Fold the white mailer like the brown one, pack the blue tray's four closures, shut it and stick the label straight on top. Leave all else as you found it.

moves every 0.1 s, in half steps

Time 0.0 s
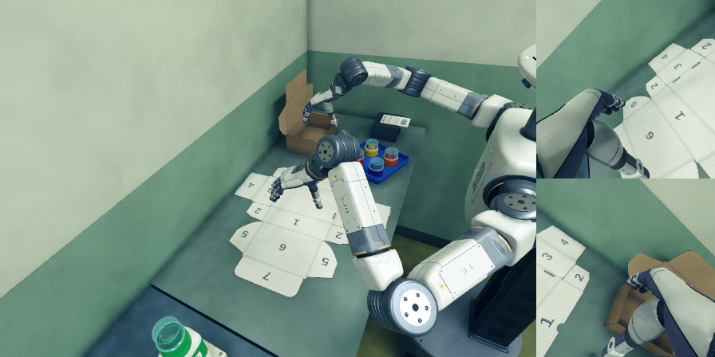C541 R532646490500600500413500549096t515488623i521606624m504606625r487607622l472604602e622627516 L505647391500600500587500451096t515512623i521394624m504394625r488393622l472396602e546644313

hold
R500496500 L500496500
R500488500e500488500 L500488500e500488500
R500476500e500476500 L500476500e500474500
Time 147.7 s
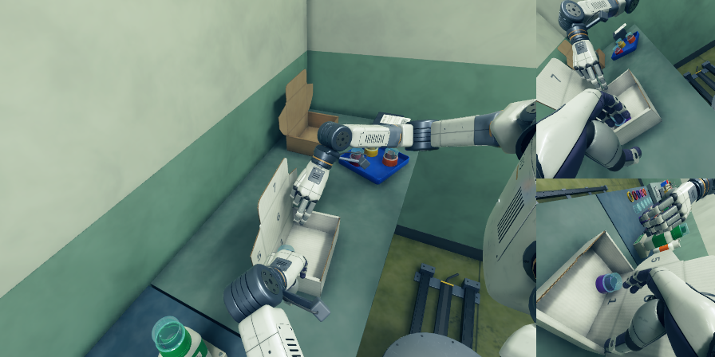C541 R511662399469594513461500408083t515497624i524596625m506596625r490541565l478540558e604637441 L498657332508599512461514409048t515485624i521422625m504422625r487422621l472419609e513621231

R561496594
R562496592
R562498592501504498500
R561498591501508498500l500499501
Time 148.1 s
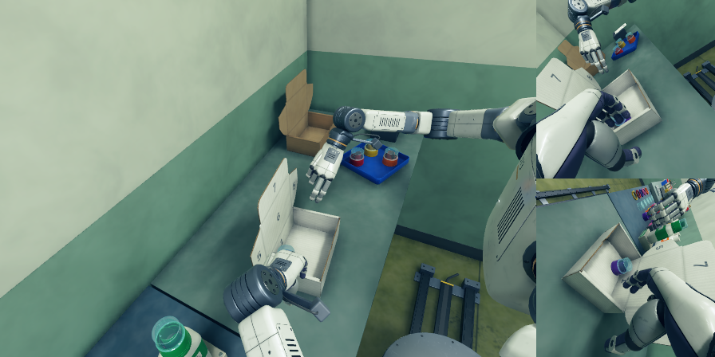C541 R524661419469594514459500409083t515497624i524596625m506596625r490541566l479540559e621633449 L498657332508599512461514409048t515485624i521422625m504422625r487422621l472419609e513621231

R561500591500514500500
R562502592498520499500
R563504590498522499500
R563504590500524500500e584456513
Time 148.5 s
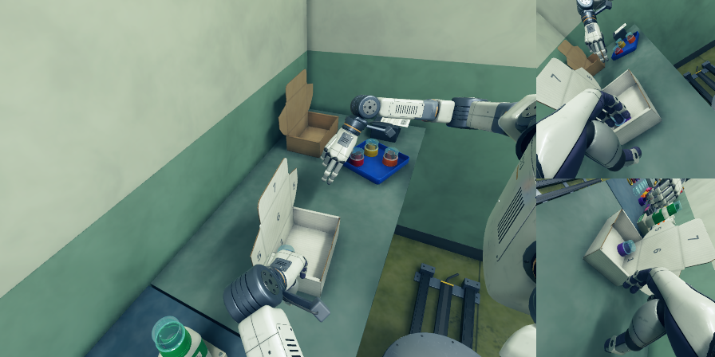C541 R538661438471594517447500415083t515497624i524596625m506596625r490541566l479539560e639628453 L498657332508599512461514409048t515485624i521422625m504422625r487422621l472419609e513621231

R563506590503524499500
R563504590501526498500
R563504590500526500500
R563504590500524500500
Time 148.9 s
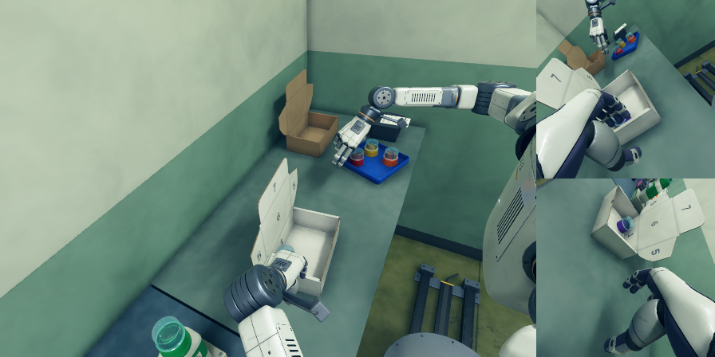C541 R552662457475594523432500426083t515497624i524596625m506596625r490541566l479539560e656617454 L498657332508599512461514409048t515485624i521422625m504422625r487422621l472419609e513621231

R562506589500522500500
R561508591500522500500 L500500500
R558514594501520498500
R553518591501516498500
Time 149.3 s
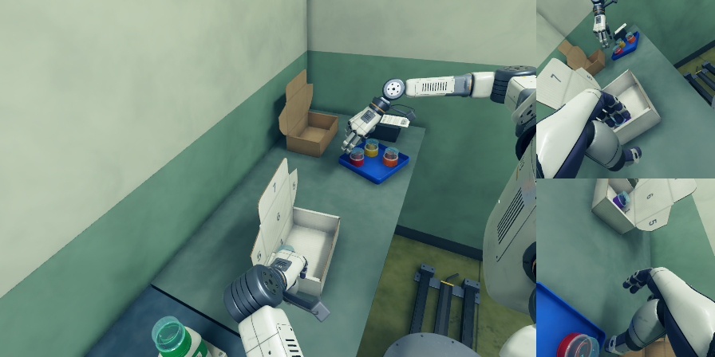C541 R564664477479594526422500437083t515497624i524596625m506596625r490541566l479539560e666607453 L498657332507599512461514409048t515485624i521422625m504422625r487422621l472419609e513621231

R542524579
R529526566
R517522544500500500500
R512514529
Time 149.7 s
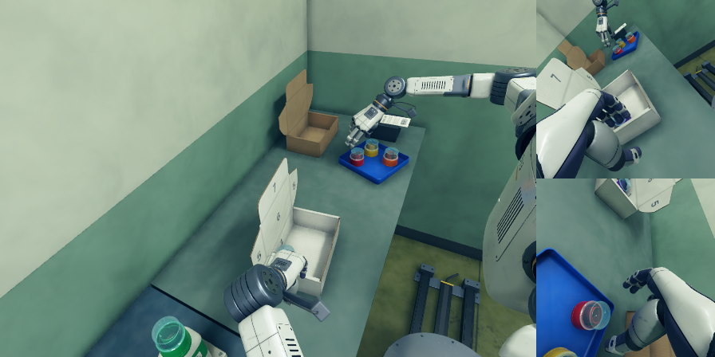C541 R570669489480594526421500439083t515497624i524596625m506596625r490541566l479539560e666608453 L498657332507599512461514409048t515485624i521422625m504422625r487422621l472419609e513621231

R506506513
hold
hold
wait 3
R500498500
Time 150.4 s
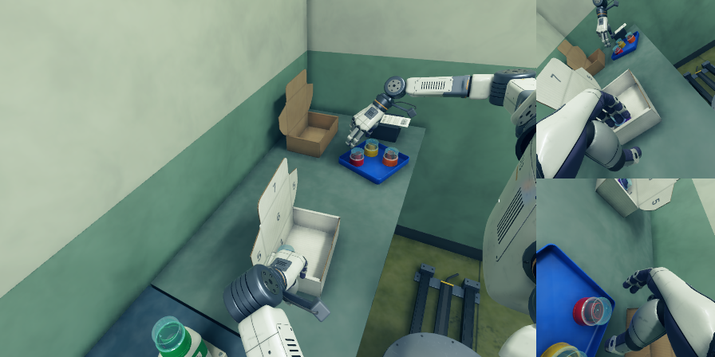C541 R571669490480594527421500439083t515497624i524596625m506596625r490541566l479539560e665609453 L498657332507599512461514409048t515485624i521422625m504422625r487422621l472419609e513621231

hold
hold
hold
R503524499t500511500i500486500m500488500
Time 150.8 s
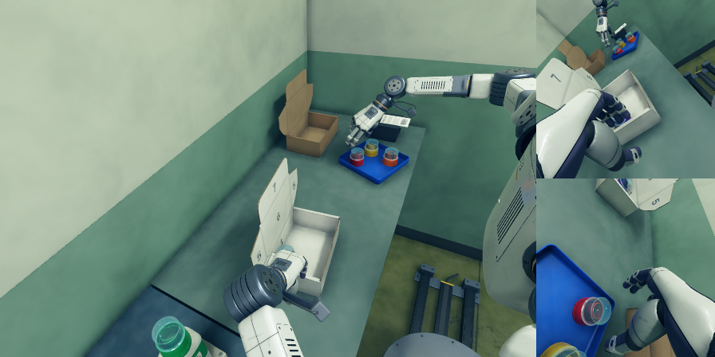C541 R571669490480594527421500439083t515498625i524596625m506595625r490541566l479539560e665609453 L498657332507599512461514409048t515485624i521422625m504422625r487422621l472419609e513621231

R504548500
R504564500t500511500i500487500m500488500e492524497
R502562501t500510500i500488500m500488500e492520497
R500550500t500510500i500495500m501489500e492522497
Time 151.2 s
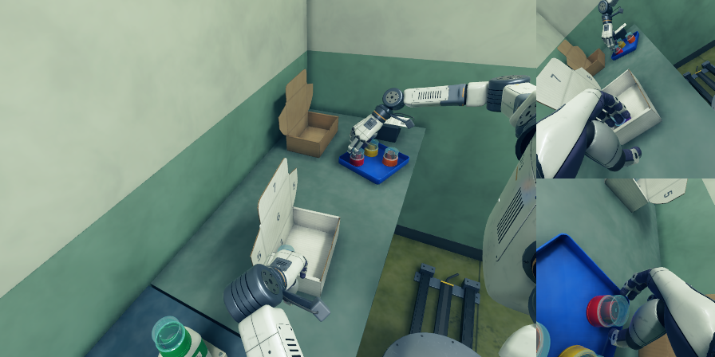C541 R572682490480594526421500439050t515512625i524577625m506578625r490541566l479539560e664613452 L498657332507599512461514409048t515485624i521422625m504422625r487422621l472419609e513621231

R500538500t500510500i500495500m501495500
R500524500t500499500i500499500
R500516500t501503499i499497500m500498499r500500498l500501498
R500510500500500500500t501508499i499495500m499495499r500500497l501500497
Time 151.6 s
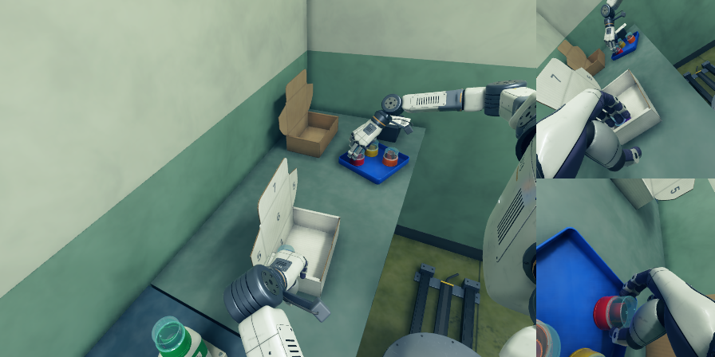C541 R571686490480594527421500439047t515513624i524575625m507576625r490541565l478539559e663617452 L498657332507599512461514409048t515485624i521422625m504422625r487422621l472419609e513621231

Rt502511499m499495499l501501497
Rt502512499i500493499m500493499r500500497l501501497
Rt502512499r500500497
R500504500r500500497l500500498
R500502500r500500497l500500498
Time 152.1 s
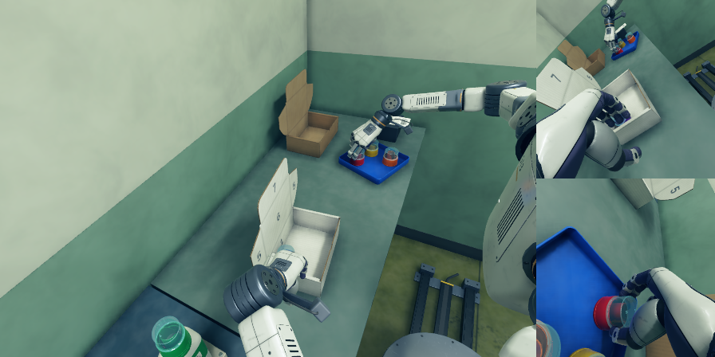C541 R571686490480594527420500439046t515514624i524574625m506575625r490540561l479540555e663617452 L498657332507599512461514409048t515485624i521422625m504422625r487422621l472419609e513621231

R502492501
R502476501r500501497l500501498
R500450500
R498426499
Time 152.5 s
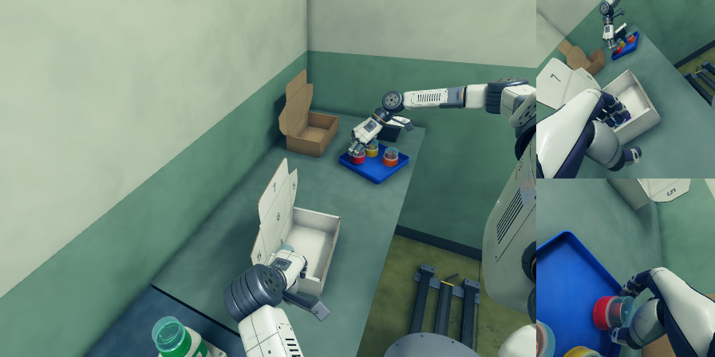C541 R572681491480594527421500439046t516514625i524574625m507575625r490541558l478541553e664614452 L498657332508599512461514409048t515485624i521422625m504422625r487422621l472419609e513621231

R498408496t500513498r500501498l500501498
R494402491500498500500
R480416468500494500500
R463436446500488500500
